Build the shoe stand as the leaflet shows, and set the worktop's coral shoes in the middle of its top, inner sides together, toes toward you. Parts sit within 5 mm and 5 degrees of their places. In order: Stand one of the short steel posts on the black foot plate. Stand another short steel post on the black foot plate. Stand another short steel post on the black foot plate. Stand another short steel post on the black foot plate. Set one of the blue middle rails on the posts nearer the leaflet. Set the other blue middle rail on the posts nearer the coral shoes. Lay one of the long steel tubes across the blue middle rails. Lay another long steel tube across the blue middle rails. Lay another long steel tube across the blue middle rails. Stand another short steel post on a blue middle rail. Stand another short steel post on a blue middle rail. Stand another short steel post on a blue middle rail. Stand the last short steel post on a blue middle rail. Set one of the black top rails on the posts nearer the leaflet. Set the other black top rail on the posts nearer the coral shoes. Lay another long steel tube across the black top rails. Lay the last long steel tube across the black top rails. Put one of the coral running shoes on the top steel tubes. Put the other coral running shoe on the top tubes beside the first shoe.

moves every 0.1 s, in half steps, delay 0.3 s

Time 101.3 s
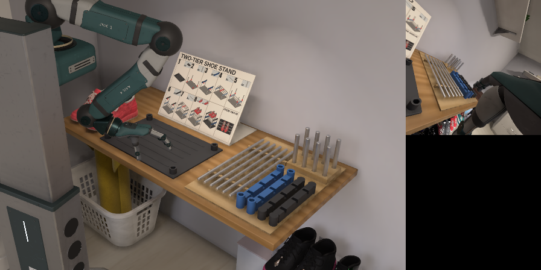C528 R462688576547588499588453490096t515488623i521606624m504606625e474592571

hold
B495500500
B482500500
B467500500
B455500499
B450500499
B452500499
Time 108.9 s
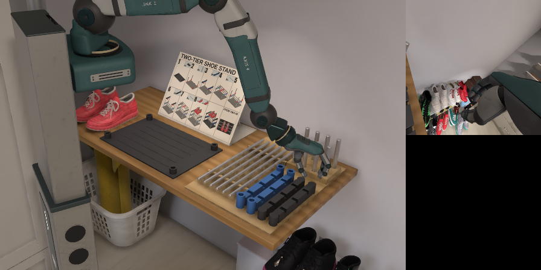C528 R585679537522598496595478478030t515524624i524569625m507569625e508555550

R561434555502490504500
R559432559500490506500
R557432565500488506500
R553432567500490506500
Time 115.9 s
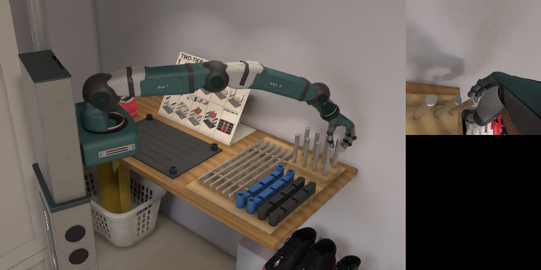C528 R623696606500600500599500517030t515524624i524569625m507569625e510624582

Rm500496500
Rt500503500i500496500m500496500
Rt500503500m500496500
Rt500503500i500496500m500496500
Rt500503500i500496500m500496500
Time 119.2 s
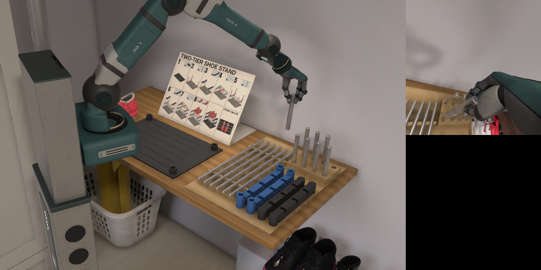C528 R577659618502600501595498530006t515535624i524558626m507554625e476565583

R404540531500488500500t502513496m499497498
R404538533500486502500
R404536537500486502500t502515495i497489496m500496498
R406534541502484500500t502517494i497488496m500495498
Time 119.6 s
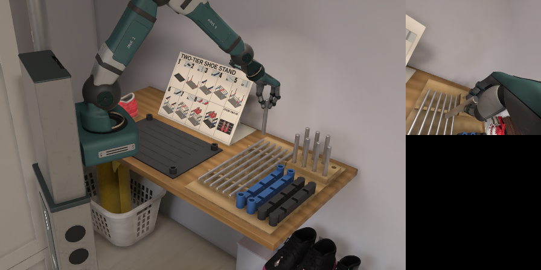C528 R556668624502600501593497538006t515535624i524558626m506554624e467560584

R405528547502482500500t503519493i497487495m500494497
R405524553500478500500
R407520557500476500500
R409516561500476502500
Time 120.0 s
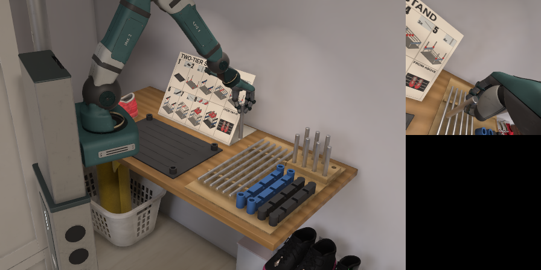C528 R536676632503600502588497548006t515535624i524558626m506554624e461557586

R411512565502476502500
R412508572502476500500
R414506574502474500500
R414504576502474500500
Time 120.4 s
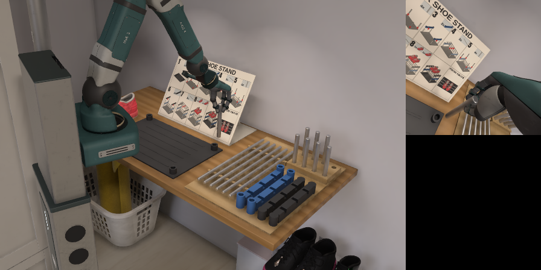C528 R516680643503600502578497562006t515535624i524558626m506554624e455556590

R414502578502474502500
R414500578500474502500
R414500578500472500500
R414502578502474500500
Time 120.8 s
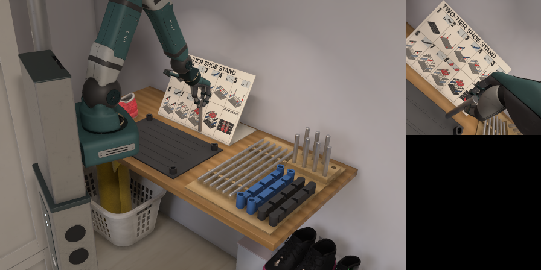C528 R498682658503600503565496576005t515535624i524558626m506554624e450556596

R414502578502476500500
R414500576502476500500
R412500576502476500500
R412502576502478502500
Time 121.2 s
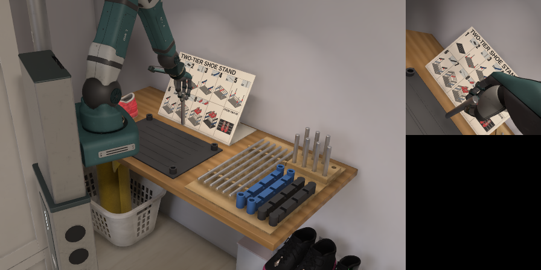C528 R480682673502600504548496587005t515535624i524558626m506554624e445557602

R414500576502478502500
R416502574502478500500
R420506568502482500500i497486494m500495498
R431510559502484502500
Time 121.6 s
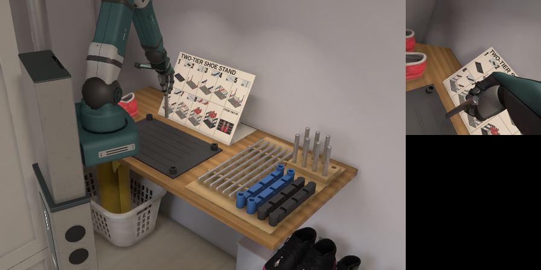C528 R463683689501600505532495595005t515535624i524558626m506554624e440560609

R452518542502490500500
R475524523
R489516509502498500500
hold
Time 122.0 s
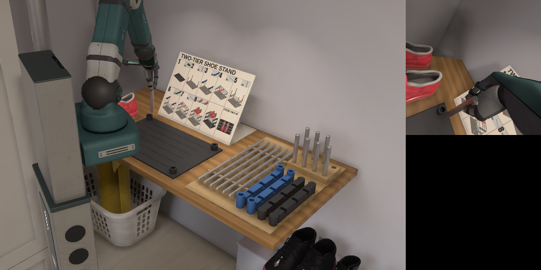C528 R447684703500600505518495598005t515535624i525558625m506554625e435564617

hold
hold
hold
R504504500
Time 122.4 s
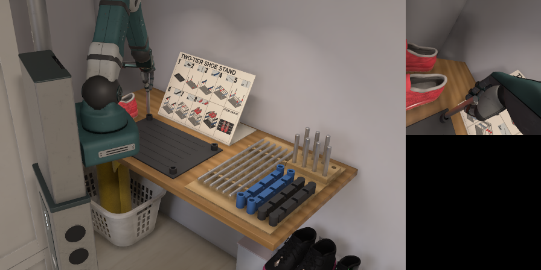C528 R443687706500600506516494599005t515535624i525557625m506554625e434567621

R508510502500502500500t504519493i496486494
R506512502
R502512500
R500510500
R500512500
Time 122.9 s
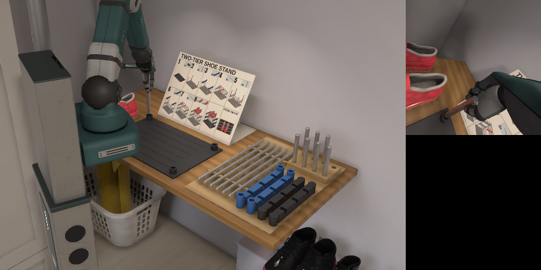C528 R444689706500600506516494598005t515535624i525557625m506554625e435568622

R500516500
R498520502
R498520502
R498520502500500500500
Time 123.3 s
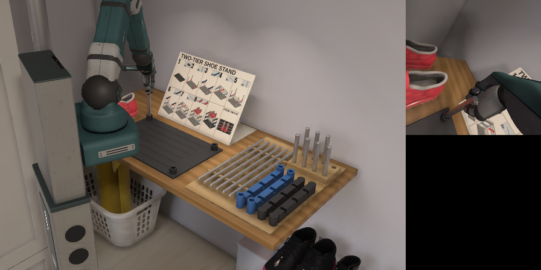C528 R444691707500600506517494598005t515535624i525558625m506554625e435569623

R498512500
hold
hold
hold
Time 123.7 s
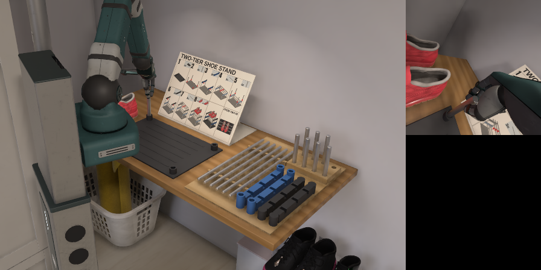C528 R444696707500600506517494598005t515535624i525558625m506554625e435572626

R500500500
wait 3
R500500500
hold
hold
Rt505519493i496485494
Rt503513496i497489496m500497499
Rt501504499i499497499m500499500
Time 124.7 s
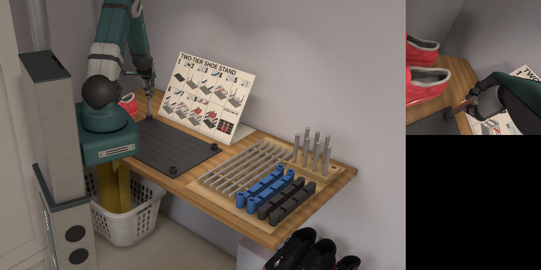C528 R444696707500600506517494598005t515535624i525558625m506554625e435572626

Rt500499500i501501500m500501500
Rt500497500i501503500m500504500
Rt500495500i500505500m500507500
Rt500488500i500511499m500515500
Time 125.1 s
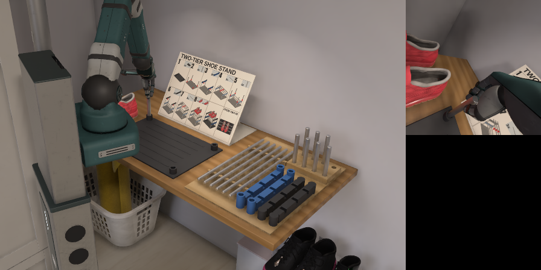C528 R444696707500600506517494598007t516534624i524559626m506554625e435572626

Rt500492500i499509499
Ri499505500m500508500
hold
hold
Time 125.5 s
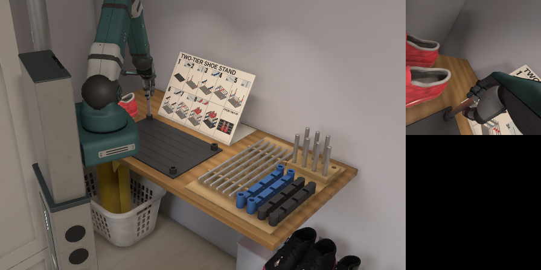C528 R444696707500600506517494598025t516526624i525567625m506565625e435572626

R500494500
R500478500
R500458498
R500438498
R506430496
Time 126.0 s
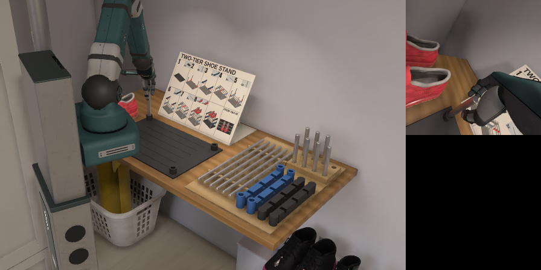C528 R444695707500600506517494598031t515524624i524570625m506570625e435572626

R533440482498506500500
R562458465498514500500
R582478454498518500500
R593492451498522500500
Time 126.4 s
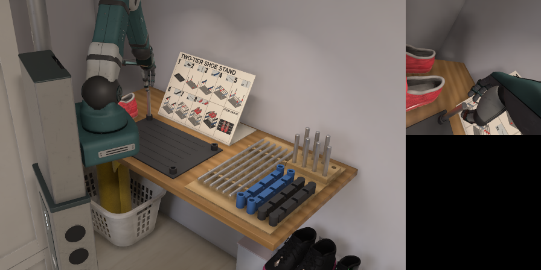C528 R444683707500600507517494598031t515524624i524570625m506570625e434565619

R597500449500522500500
R599500447500524500500
R599498445498524500500
R601500445498524500500
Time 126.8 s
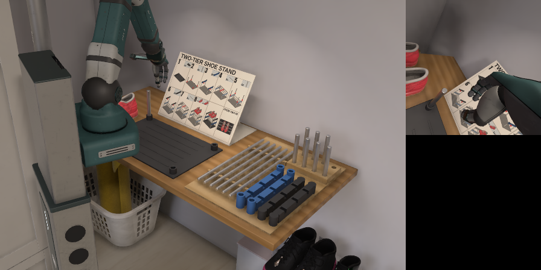C528 R460677698500600505529495595031t515524624i524570625m506570625e439560610

R601500445498522500500
R601500445498522500500
R601498445498524500500
R601498445498524500500
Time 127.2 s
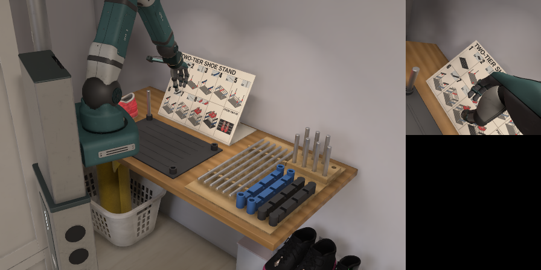C528 R481677687501600505546495589031t515524624i524570625m506570625e445559606

R603498443498524498500
R601500443498522498500
R601500443498522500500
R601498445498522500500
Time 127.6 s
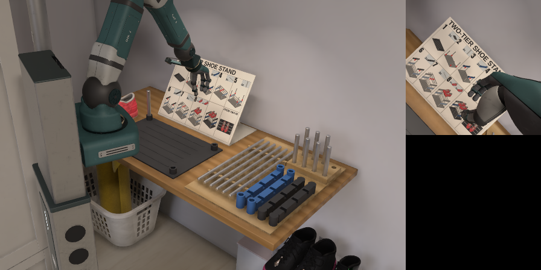C528 R501677675501600504561497579031t515524624i524570625m506570625e452559602

R599498443500522500500
R599500443500522498500
R601500443498520498500
R599500443498518500500
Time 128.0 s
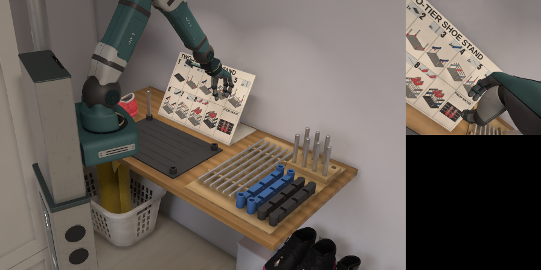C528 R522677664501600502573497568031t515524624i524570625m506570625e459561599

R599498443498518500500
R597498443500518500500
R597498443500518500500
R599498443500516500500
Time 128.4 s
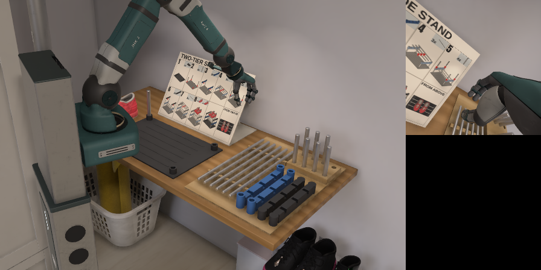C528 R544677652501600502583498556031t515524624i524570625m506570625e468564596

R599500445500516500500
R597500445500514498500
R595498445500514498500
R595498445500514500500
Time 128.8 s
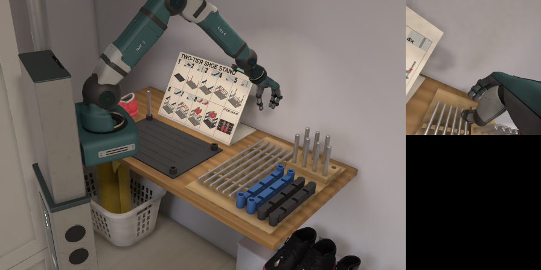C528 R565676641501600501590499544031t515524624i524570625m506570625e478570593

R595498445500514500500
R597498443500512500500
R597500443498512500500
R593504447500510498500
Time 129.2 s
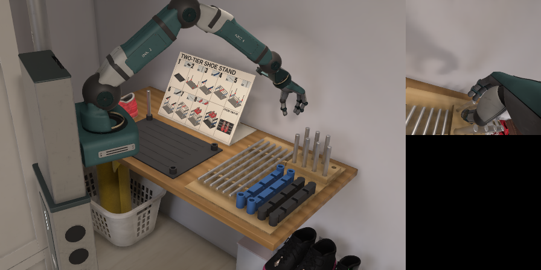C528 R585676629500600501594500534031t515524624i524570625m506570625e488579590

R578518454500508498500
R562534465500506498500
R535540480500504498500
R514534491
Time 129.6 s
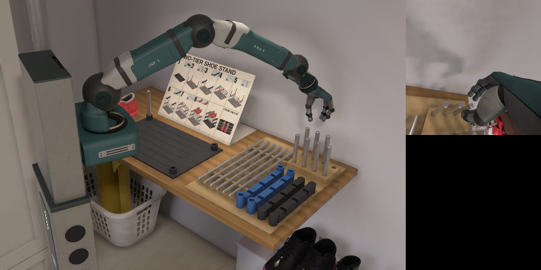C528 R606676618499600500597501525031t515524624i524570625m506570625e499593586

R502518498
hold
hold
hold
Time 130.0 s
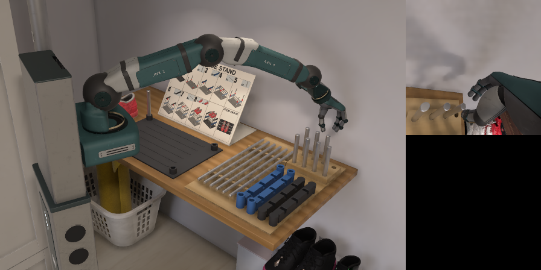C528 R615684613500600500598500522031t515524624i524570625m506570625e505605585

hold
R500514500
R500530500
R500538500
R500538500
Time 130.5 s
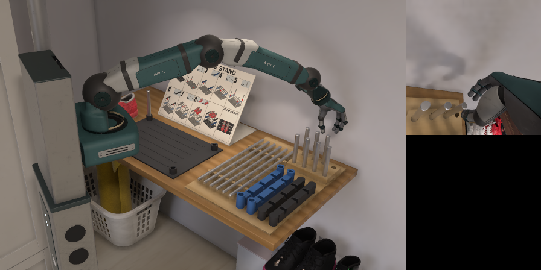C528 R615684613500600500598500522031t515524624i524570625m506570625e505605585

R500534500
R500530500
R502516500
R500504500
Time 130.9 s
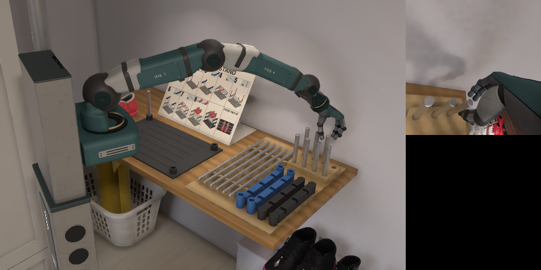C528 R615692613500600500598500522031t515524624i524570625m506570625e506609585

hold
hold
Rt500505500i500495500m500496500
hold
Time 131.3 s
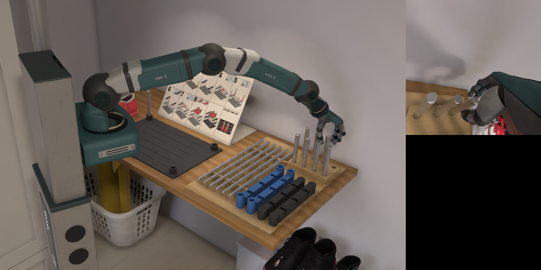C528 R615696613500600500598500522031t515524624i524570625m506570625e507612585

Ri500494500m500496500
Rt500503501i500494500m500496501
Rt500503501i500494500m500496501
Rt499504500i500494500m500495500
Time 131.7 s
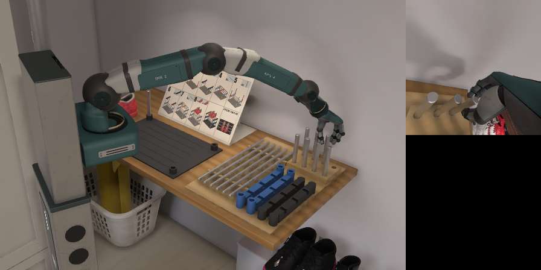C528 R615696613500600500598500522023t516528624i524565626m506566625e507611585

Rt499506500i500494500m500494500
Rt500506500i500494500m500494500
Rt500501500i500499500m500494500
Rm500494499
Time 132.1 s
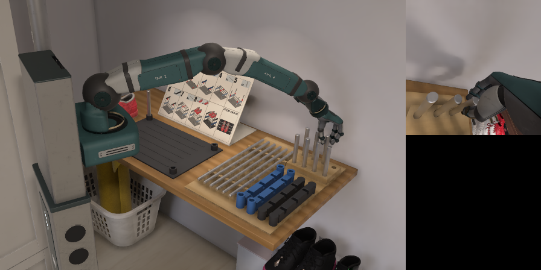C528 R615696613500600500598500522014t515531625i524559626m506561626e507611585

Rt501508498i499494498m500498499
Rt502517495i498491497m500496497
R500496500t502521494i498490497m499495497
R500480500t502519494m499494497
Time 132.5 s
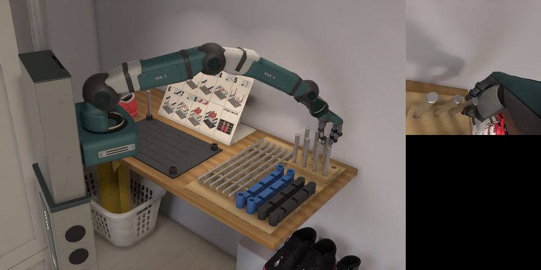C528 R615696613500600500598500522010t515531625i524557626m507555626e507611585

R500458500t502517494i498490496
R500434500m500493496
R500418500i497490496
R500408500
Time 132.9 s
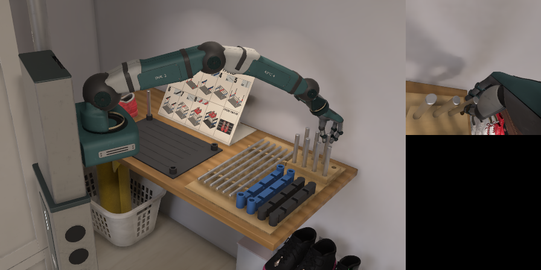C528 R615693613500600500598500522006t514535625i525556626m506557625e507610585

R496406502
R488404503
R476408507500498500500
R453420514500496500500
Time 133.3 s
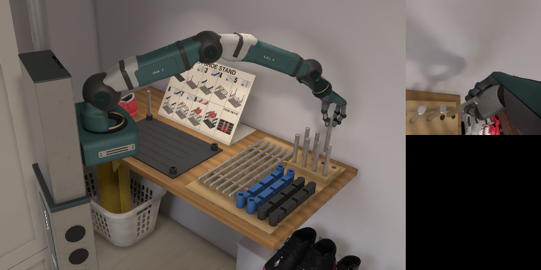C528 R615675613501600500598500522006t514535625i525556626m506557625e504602584

R431438522500494500500t503518493i497489496m499492496
R415464526500494500500t503520493m499491496
R406490529500492500500t503521492i497488495m499490495
R402506531500492500500t503522492i497487495
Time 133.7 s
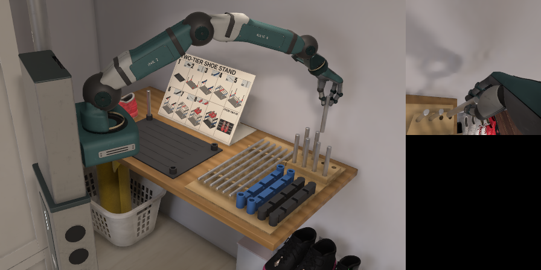C528 R607656615501600500597499524006t514535625i525556626m506557625e497588584

R402514531500492500500
R402520531500490500500
R404526531500490500500
R406530531500490500500t504518493m500491496
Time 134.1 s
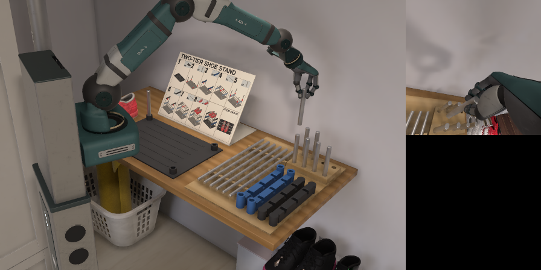C528 R587655621502600501595498530005t514536624i526555626m505556625e483571584

R408532531500490500500t504516494i495488495m500492496
R408536529500490500500t504518494i495487495m500491496
R408538531500488500500t503517494i496488495m500492496
R408538531500488500500t503515495m501494497
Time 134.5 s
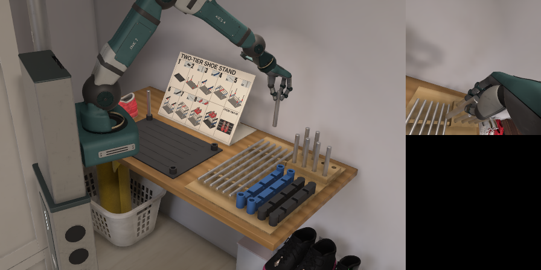C528 R566660627503600501593496537005t514536624i526556626m505556625e471562585

R408540531502488500500t503517494i496487495m500493497
R410538531502486500500t503516495m500493497
R408538529500486500500t503515495i496488496m500494497
R408540529500484500500
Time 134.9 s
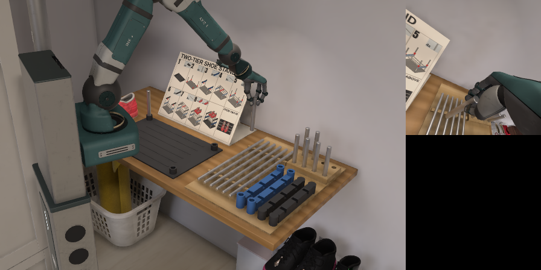C528 R546669633504600502589495545005t514536624i525556626m506556625e463558586

R410540531500484500500
R420540528502486502500t503517494i497486494m500493496
R433540525502488500500t503519493i496485494m500492496
R455538518500490500500t502517494i496487495m500493497
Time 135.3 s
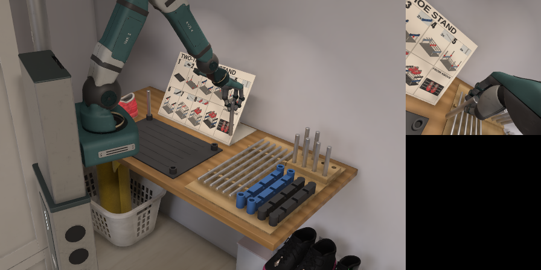C528 R527678639505600503583494555006t515536624i525557627m506556625e459557588

R478532509t502515495i496488495m500494497
R490518503
hold
R498500502t503515495
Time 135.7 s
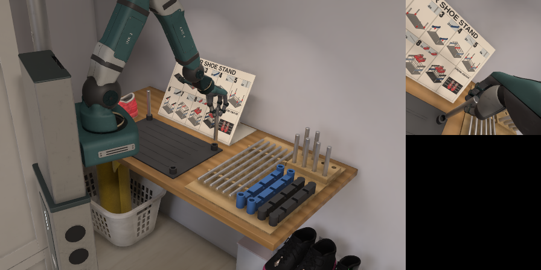C528 R515686643504600504578494562005t514536624i525556626m506556625e458558593

hold
R500500502500500500500
R500498500
hold
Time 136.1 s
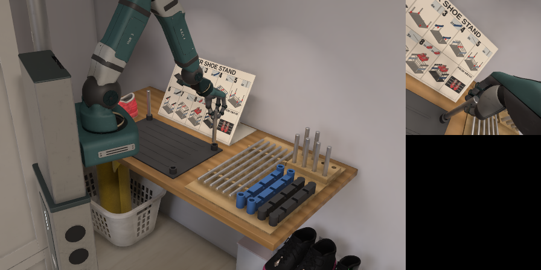C528 R514688644504600504578494562005t514536624i525556626m506556625e459559594

hold
R502510498
R502518498
R502520498
